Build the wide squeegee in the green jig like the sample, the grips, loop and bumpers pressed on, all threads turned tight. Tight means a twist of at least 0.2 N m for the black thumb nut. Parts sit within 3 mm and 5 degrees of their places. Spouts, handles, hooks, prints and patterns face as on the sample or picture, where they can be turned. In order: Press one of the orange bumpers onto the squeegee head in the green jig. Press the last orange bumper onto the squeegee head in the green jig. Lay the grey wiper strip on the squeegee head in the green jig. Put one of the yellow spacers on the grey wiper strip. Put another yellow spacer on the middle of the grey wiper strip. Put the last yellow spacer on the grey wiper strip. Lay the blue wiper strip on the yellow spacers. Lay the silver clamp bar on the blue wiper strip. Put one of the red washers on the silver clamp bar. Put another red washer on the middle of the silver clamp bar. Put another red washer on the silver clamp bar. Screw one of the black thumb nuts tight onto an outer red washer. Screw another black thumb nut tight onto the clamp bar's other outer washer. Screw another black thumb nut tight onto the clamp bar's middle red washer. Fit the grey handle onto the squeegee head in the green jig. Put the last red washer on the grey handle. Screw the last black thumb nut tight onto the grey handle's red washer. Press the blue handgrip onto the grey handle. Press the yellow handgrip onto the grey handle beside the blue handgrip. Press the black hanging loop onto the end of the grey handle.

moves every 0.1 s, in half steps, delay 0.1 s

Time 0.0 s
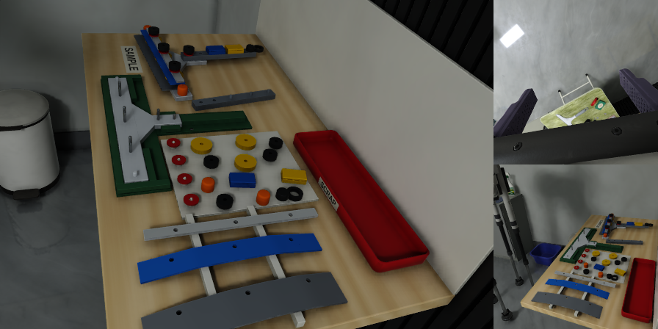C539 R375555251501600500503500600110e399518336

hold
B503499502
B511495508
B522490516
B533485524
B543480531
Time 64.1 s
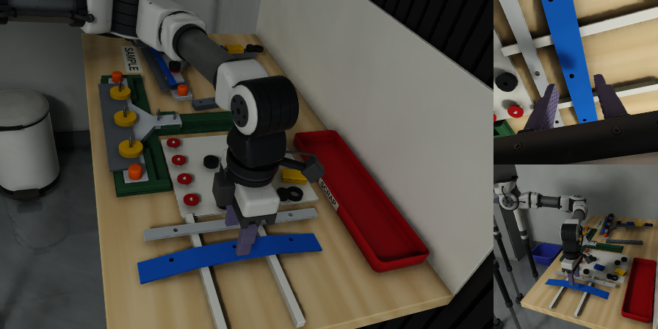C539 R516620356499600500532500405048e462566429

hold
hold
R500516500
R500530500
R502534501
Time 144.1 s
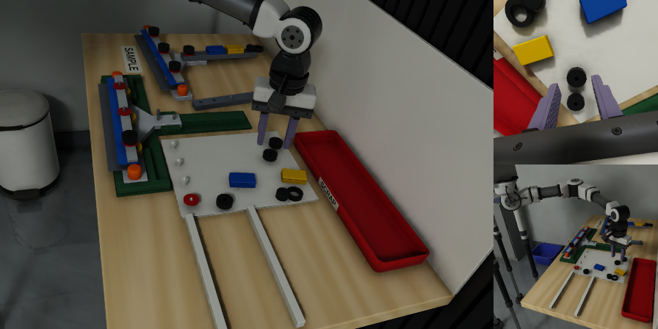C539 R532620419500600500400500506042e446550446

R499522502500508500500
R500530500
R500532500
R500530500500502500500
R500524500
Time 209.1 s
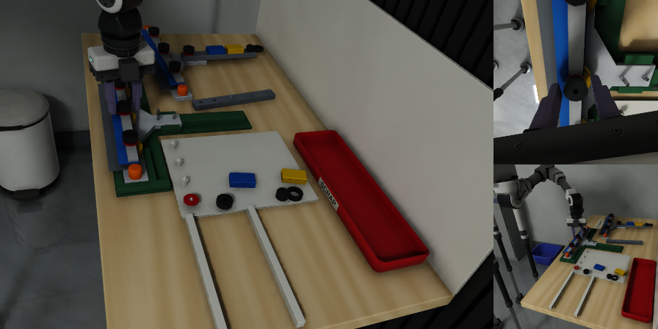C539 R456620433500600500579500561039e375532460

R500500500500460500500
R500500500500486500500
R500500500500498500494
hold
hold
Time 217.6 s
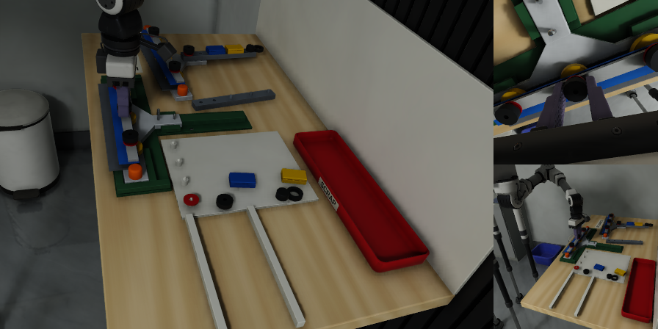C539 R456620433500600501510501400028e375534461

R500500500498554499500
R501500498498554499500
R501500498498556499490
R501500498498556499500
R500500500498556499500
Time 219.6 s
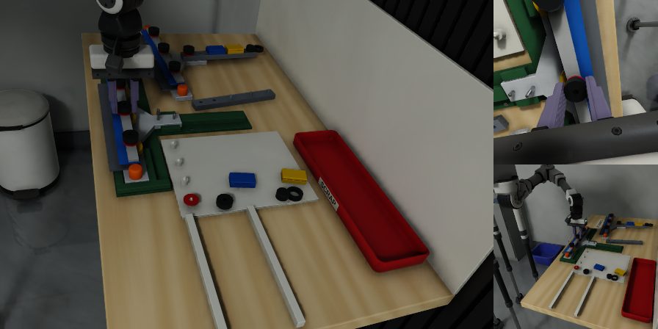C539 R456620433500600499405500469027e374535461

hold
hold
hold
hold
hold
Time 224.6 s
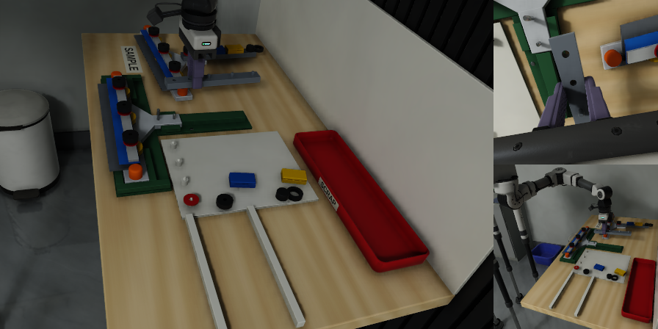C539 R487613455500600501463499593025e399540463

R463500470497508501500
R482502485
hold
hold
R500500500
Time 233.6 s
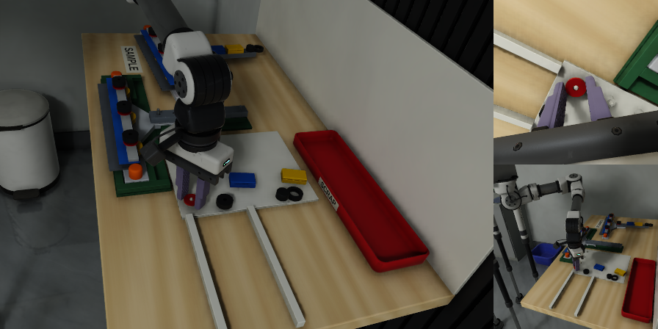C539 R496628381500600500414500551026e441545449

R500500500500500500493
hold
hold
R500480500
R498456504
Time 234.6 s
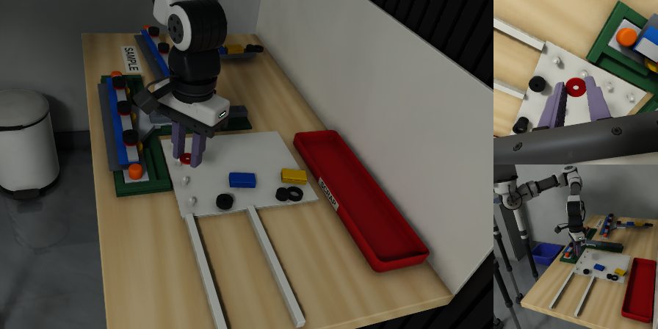C539 R491612393500600500414500551026e431536454

R453494615e388502535
R452496615
R453496613
R456496607
R461496596501500498500
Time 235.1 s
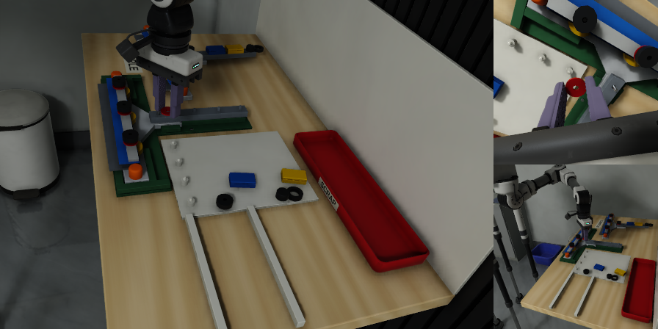C539 R478610424500600500414500551026e400535462

R471498573
R481500546
R492500523
hold
hold
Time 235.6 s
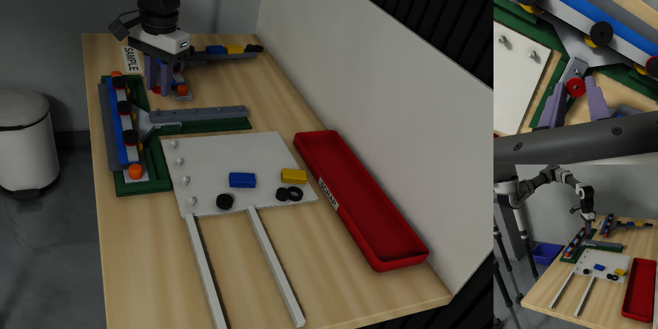C539 R472610438500600500414500551026e386535462

hold
R500514500
R500530500
R500540500
R500544500
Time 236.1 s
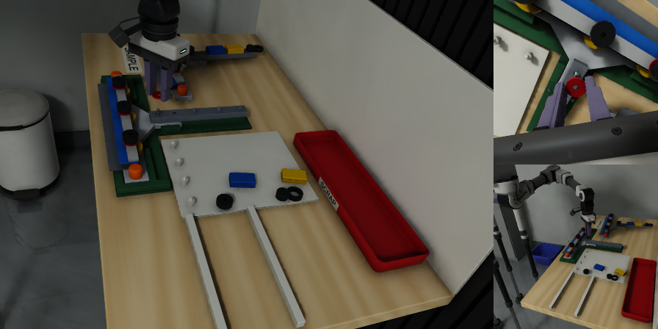C539 R472614438500600500414500551026e387537463

R500538500
R500530500
R500522500
R500518500
R500510500
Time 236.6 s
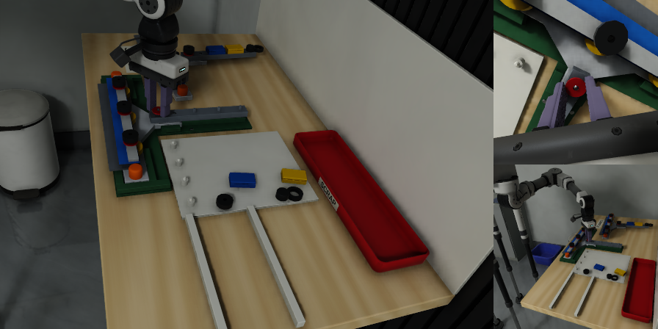C539 R472623439500600500414500551026e388541463

R500504500
hold
hold
R500500500500500500510
hold
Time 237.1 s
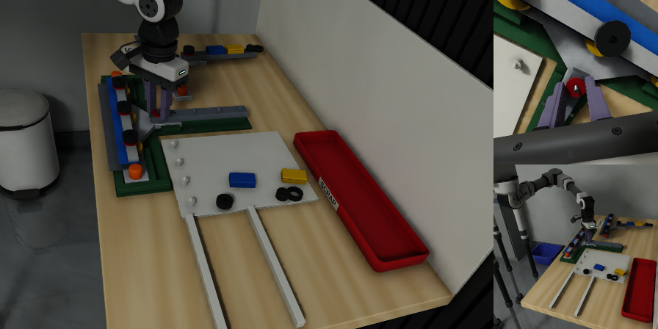C539 R472623438500600500414500551026e388542463

hold
hold
hold
hold
R500480500
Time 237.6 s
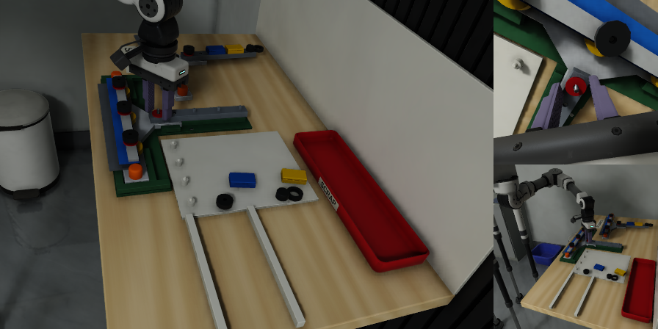C539 R472623438500600500414500551036e388542463

R502458496500496500500
R514446478499476502500
R529448456499452502505
R545470435499430502500
R556494420499414502500
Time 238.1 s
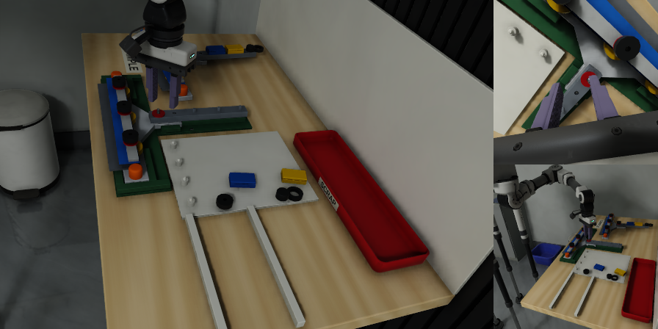C539 R477612432500600500404500528036e392536463

R560506411499404502500
R561506409501402503500
R560506411499404502500
R560506411500404500500e597504469
R560506411500402500500
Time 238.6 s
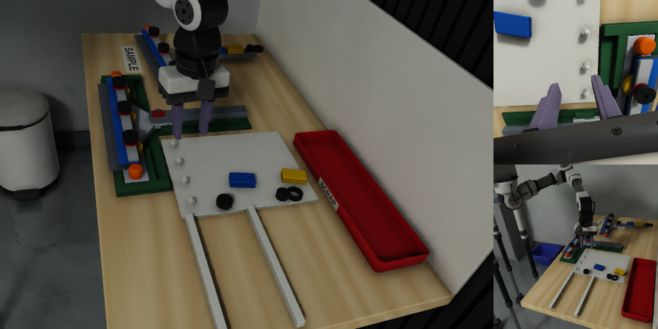C539 R493613408500600500417500444041e418534458

R562508412500404500500
R558516416499416502500
R553522423499430502500
R538526445500458500500
R522526466501484498500
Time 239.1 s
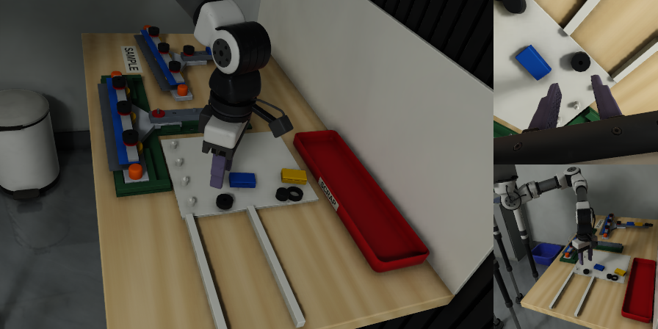C539 R509617385499600500478500402041e443536446

R508516486
hold
hold
hold
R500506500500504500500
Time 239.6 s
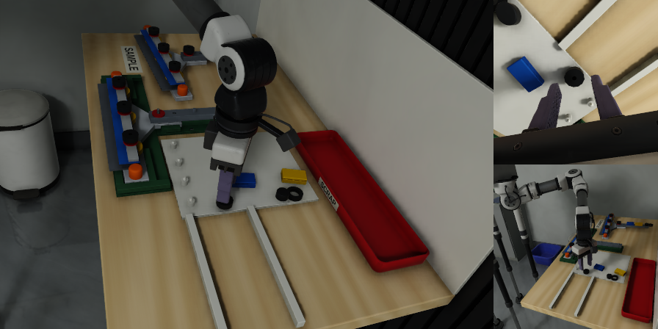C539 R511620383500600500481500402041e448537443

R501516503500508500500
R501526503500508500500
R500534500500506500500
R500532500500504500500
R500526500
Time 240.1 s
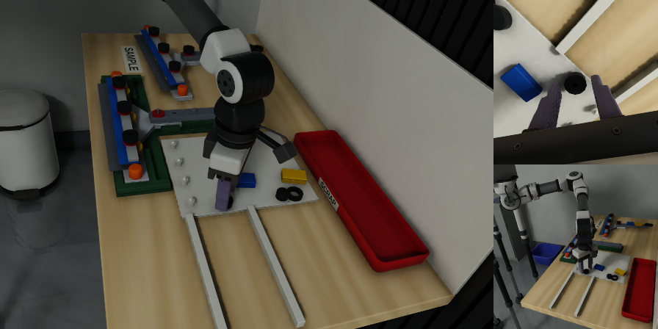C539 R511626383500600500476500403041e449540443

R500514500
hold
R500500500
R500500500500500500483
hold
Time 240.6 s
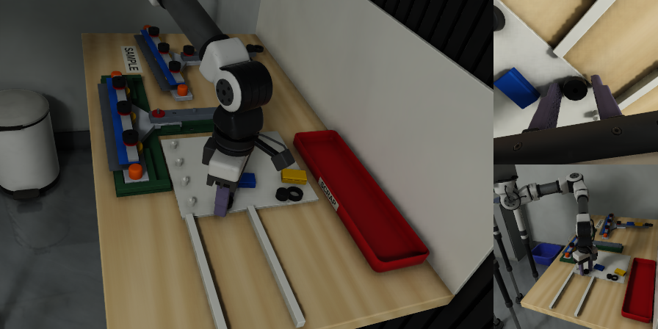C539 R511629383500600500476500403041e449542443

hold
hold
hold
hold
hold
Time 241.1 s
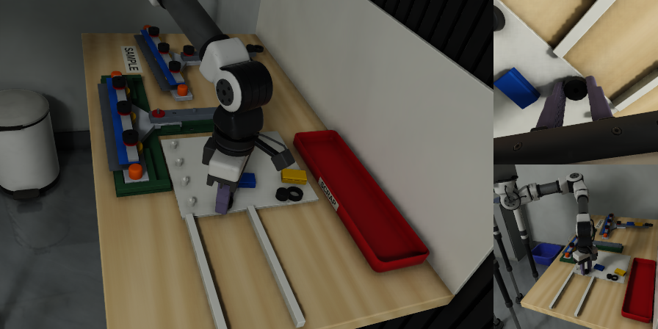C539 R511629383500600500476500403028e449542443

hold
R500480500500500500493
R499456502500498500504
R493428510500488500500
R486416522500472500500
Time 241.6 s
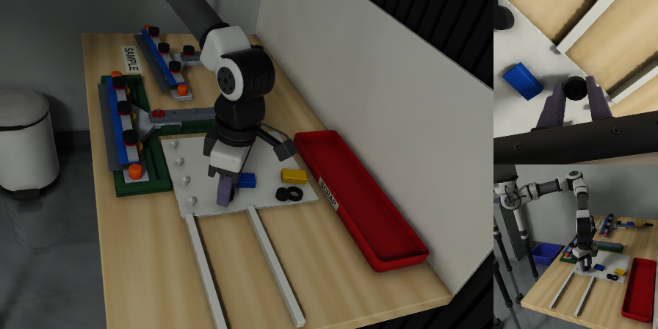C539 R511623383500600500477500403027e448540443

R472436542499444502500
R458468558499418502500
R454486567499406502500
R453492569501404503500
R452494566501402503500e434478525
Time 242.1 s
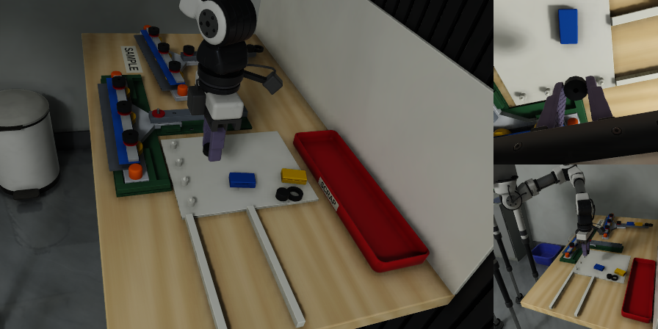C539 R501610397500600500541500409028e434528450

R452496566501404503500
R453494569499404502500e423502529
R453494569500404500500e422506526
R454494567501404503500e428496518
R454494567501404503500e427500515
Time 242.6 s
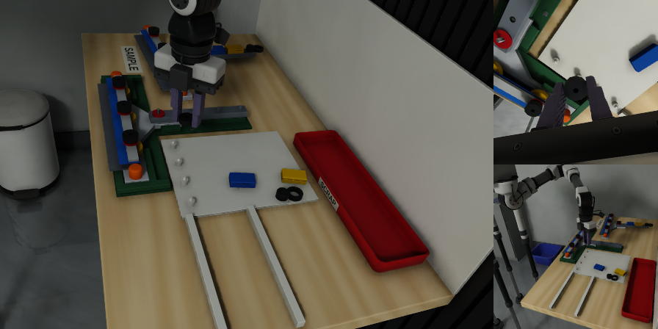C539 R488609416501600500597499477028e414526457

R454494567499404502500e423510516
R454494567499406502500e426500508
R457494562501410503500e436486500
R462496555501420503500
R472496542500440500500
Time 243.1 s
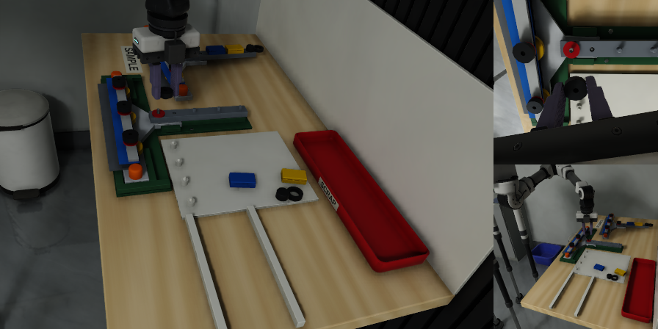C539 R476607433500600500580500559028e394525460

R482498529500462500500
R492500514502482501500
hold
R500500500500500500500
hold
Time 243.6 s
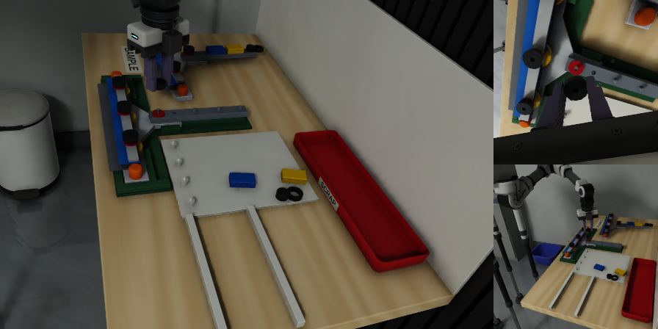C539 R472607438500600501563500577028e388522459

R500502500
R500514500500496500500
R500528500500492500500
R500542500500490500500
R500548500500492500500
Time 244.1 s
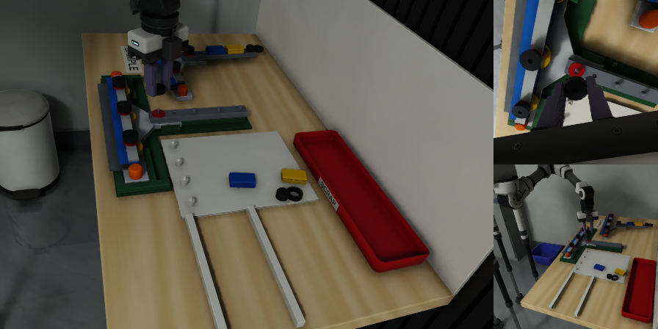C539 R472611439500600500560500580028e389523459

R500542500
R500532500500498500500
R500524500
R500518500
hold
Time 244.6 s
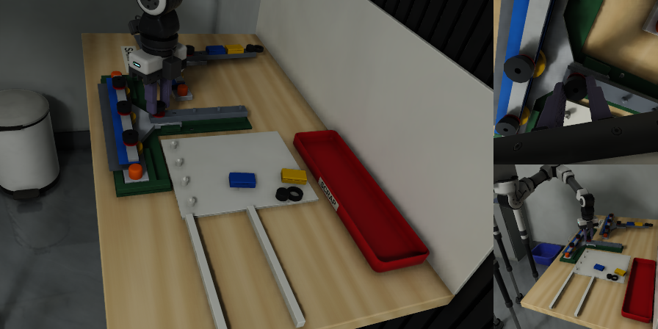C539 R472621439500600500558500582027e391528461

R500504500
hold
hold
R500504500500528500500
R500504500500558500500
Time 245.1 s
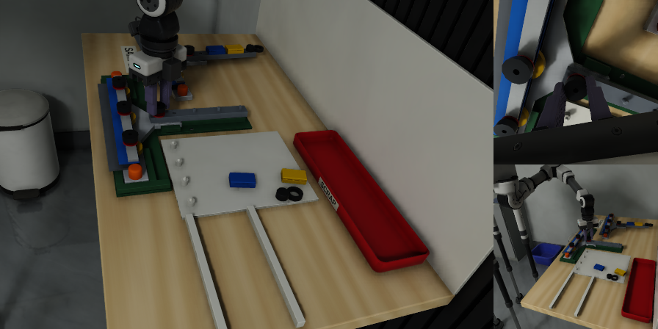C539 R472621439500600500560500580027e391529461

R500504500499586497500
R500504500499608497500
R500504500501618498500
R500504500501618498500
R500504500500618496500
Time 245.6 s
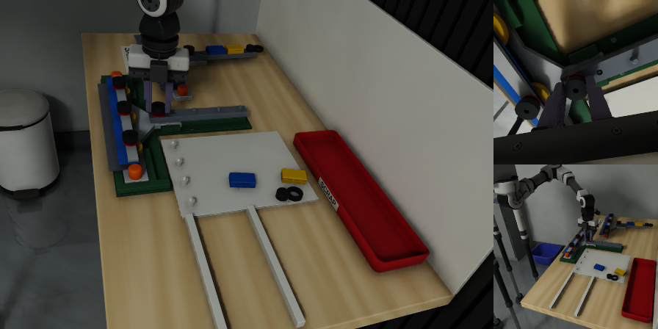C539 R472621439499600500600501503027e391531461

R500504500500620496500
R500504500500620496500
R500504500499620497500e491520505
R500504500499620497500
R500504500500620496500
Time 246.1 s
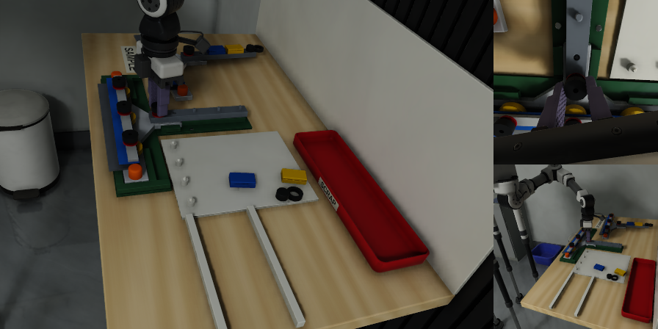C539 R472621439499600501548501412027e390534462

R500504500497620497500
R500504500499620497500
R500504500499620497500
R500504500499620497500
R500504500499620497500
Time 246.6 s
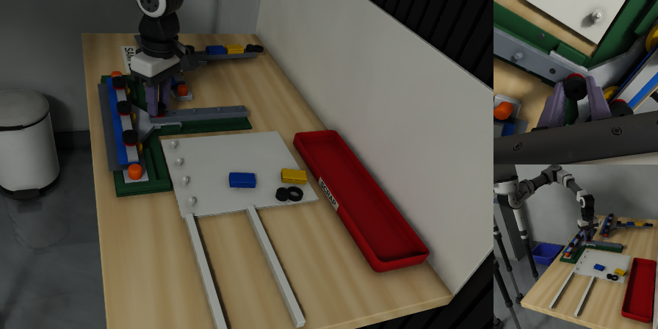C539 R472621439500600500443500418027e389536463

R500504500499620497500
R500504500499620497500
R500504500499620497500
R500504500499620497500
R500504500500618496500
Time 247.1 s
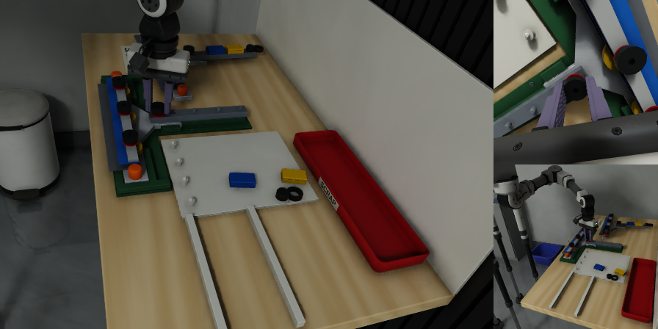C539 R472621439499600500401499515027e389538463

R500504500500618496500
R500502500500620496500
R500502500499620497500
R500502500499616497512
R500502500499598497500
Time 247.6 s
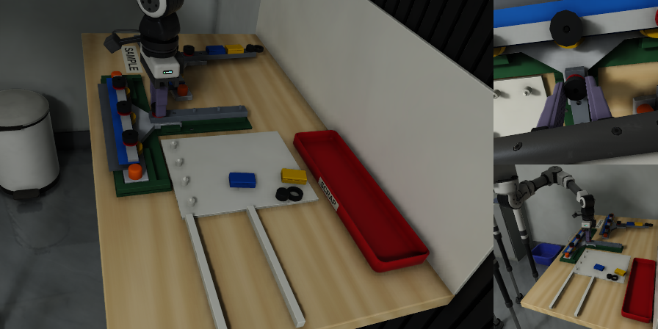C539 R472621439499600500468499595027e389539463

R500502500499570497500
R500502500499514497500
R500500500498460499500
R500500500499418502500e497504501
R500500500499392502500
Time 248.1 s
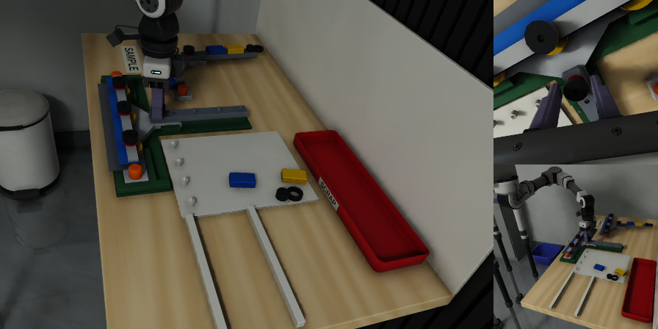C539 R472622439500600500484500599039e388539463

R501500498499384502500
R500500500499382502500
R500500500499382502500
R500500500499382502500
R500500500499382502500e500500500
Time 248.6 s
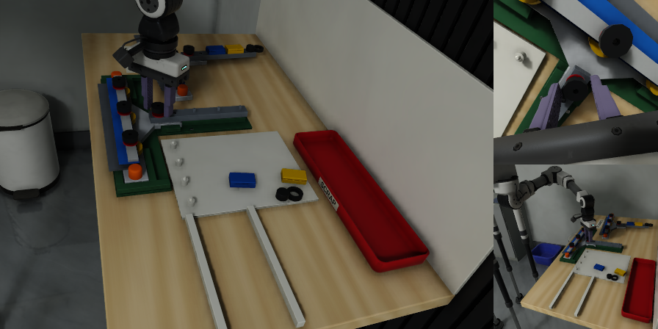C539 R472622439500600500405500532039e388539463

R500500500499382502500
R500500500499382502500
R500500500499382502500
R500500500499382502500
R500500500499382502500
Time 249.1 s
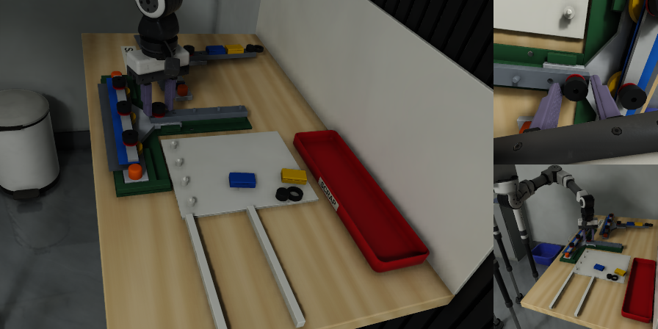C539 R472622439500600500429500430039e389537463

R500500500499382502500
R500500500499382502500e503498499
R500500500499382502500
R500500500499382502500
R500500500499382502500
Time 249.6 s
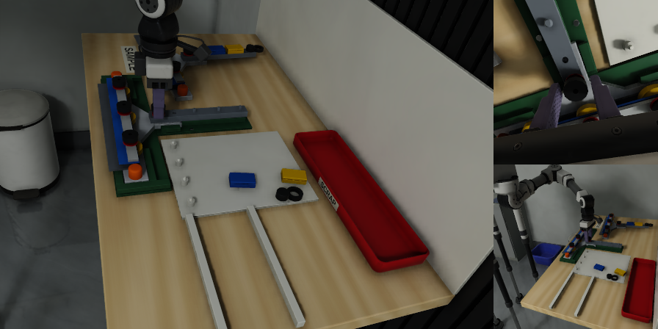C539 R472622439500600500531500405039e389536462

R500500500499382502500
R500500500499382502500
R500500500498382504500e503494499
R500500500498382504500
R500500500501382503500
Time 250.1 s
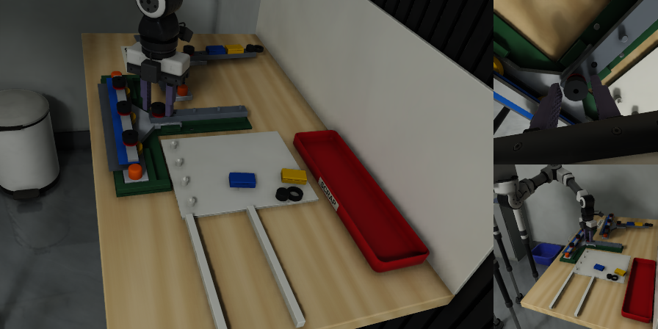C539 R472622439500600499599500485039e390533462

R500500500501382503500e503492499
R500500500499386502485
R500500500499404502500
R500500500499428502500
R500500500500460500500
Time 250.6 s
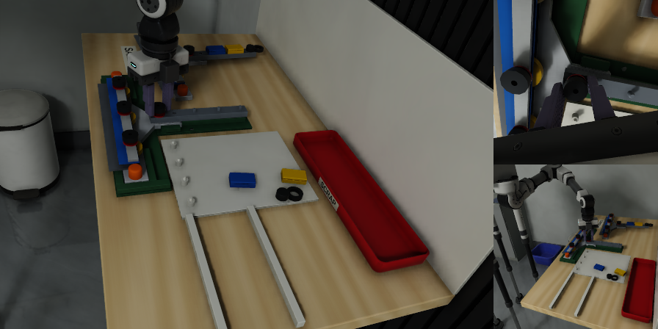C539 R472622439500600500567500574028e391531461

R500500500500486500494
hold
hold
hold
hold
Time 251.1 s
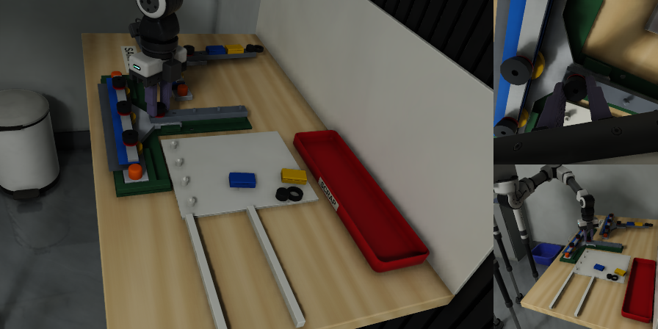C539 R472622439500600500558500582027e391530461

R500500500500528500500
R500500500501558498500
R500500500501586498500
R500500500501606498500
R500500500501616498500
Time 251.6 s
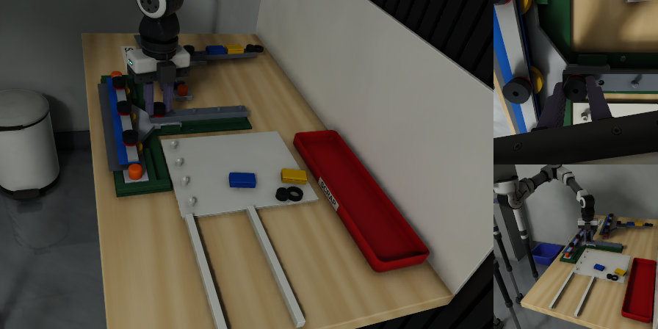C539 R472622439499600500590501544027e391531462

R500500500500618496500
R500500500500618496500
R500502500500618496500
R502502501500618496500
R502502501500618496500
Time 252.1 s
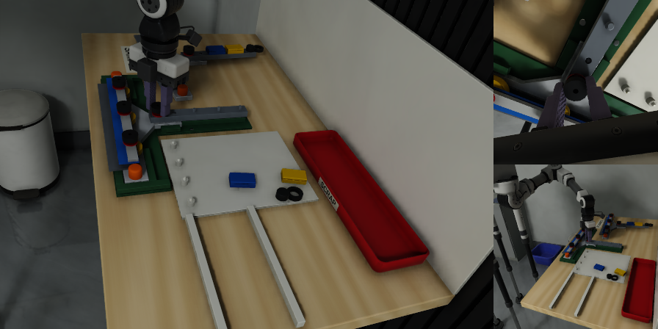C539 R472622439499600500580501440027e390533462

R502500501500618496500e492518503
R500500500500618496500
R500500500497618497500
R500500500499618497500
R501500498499618497500
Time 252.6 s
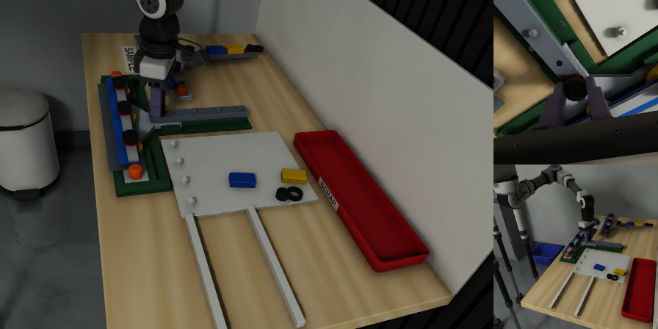C539 R472622439499600501483501401027e390536463

R501500498499618497500
R501500498499618497500
R501500498499620497500
R500500500499620497500
R500500500499618497500
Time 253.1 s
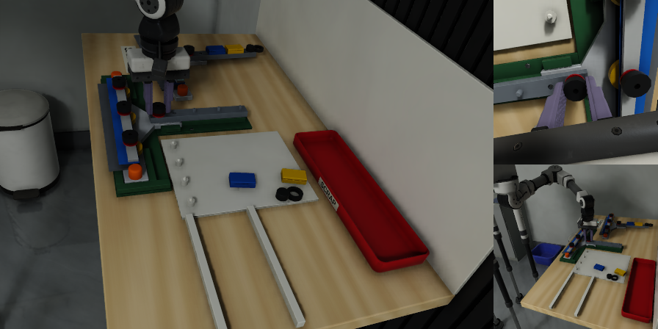C539 R472622439499600501404500472027e389537463

R500500500499618497500
R500500500499618497500
R500502500499618497500
R500502500499618497500
R500500500499618497500
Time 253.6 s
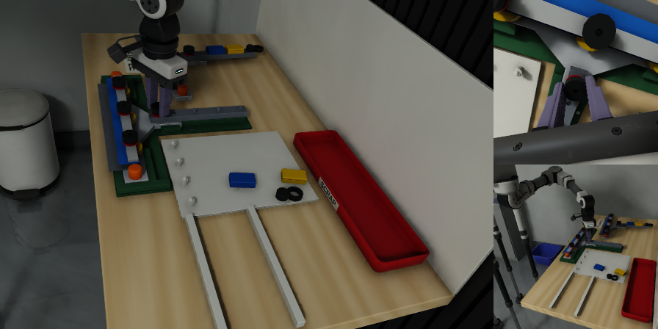C539 R472622439499600500432499573027e389538463

R500500500498614495512
R500500500497596497500
R500500500499568497500
R500500500499514497500
R500500500498458499500e496508500
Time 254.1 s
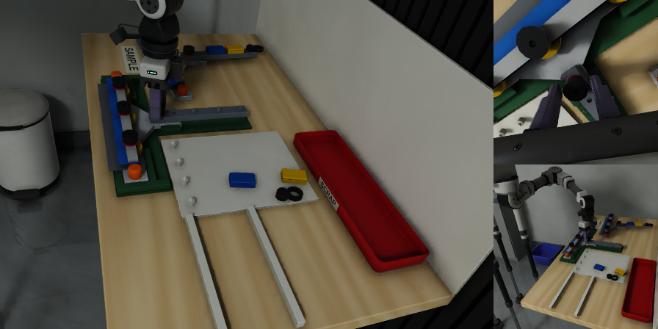C539 R472622439500600500507500600039e389539463

R500500500499416502500
R502500501499392502500
R502500501499384502500
R500500500499382502500
R498500499499382502500e503500499
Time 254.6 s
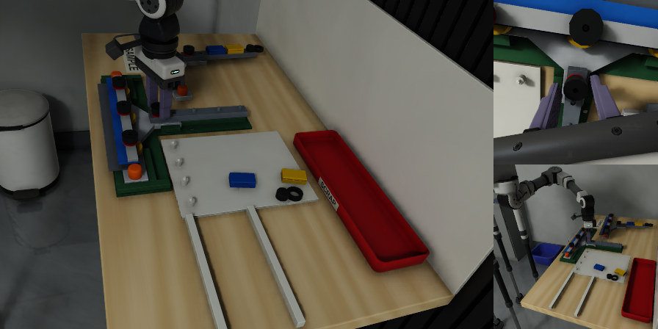C539 R472622439500600500428500570039e388539463

R498500499499382502500
R500500500499382502500
R500500500499382502500
R500500500499382502500
R500500500499382502500
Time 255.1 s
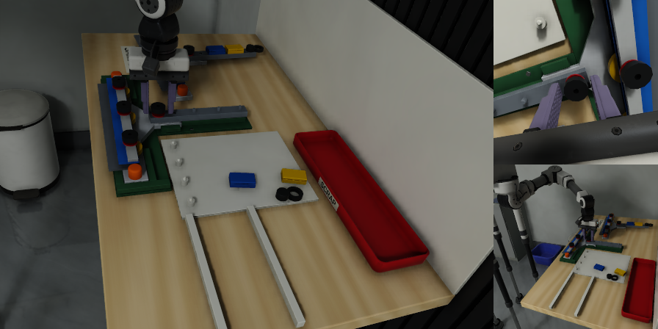C539 R472622439500600500406500467039e389538463

R500500500499382502500e500500500
R500500500499382502500
R500500500499382502500
R500500500499382502500
R500500500499382502500
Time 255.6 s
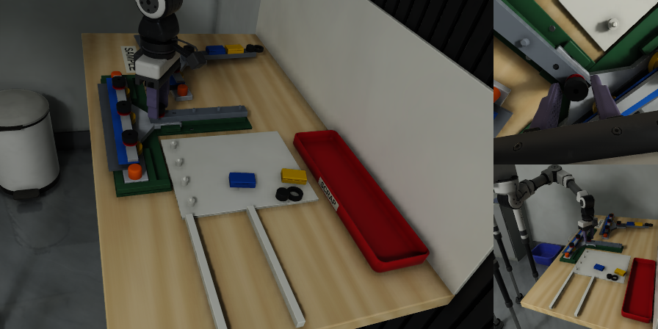C539 R472622439500600500487500401039e389537463

R500500500501382503500
R501500498501382503500e504498500
R501500498499382502500
R500500500499382502500
R499500502499382502500
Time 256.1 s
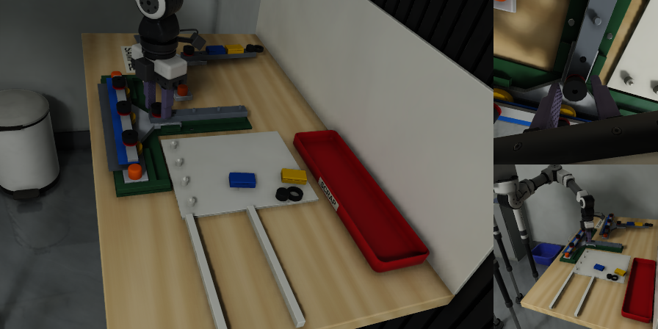C539 R472622439500600500583500444039e390535462

R500500500499382502500
R500500500499382502500
R500500500499382502500
R500500500499386502485
R500500500499404502500e503496499
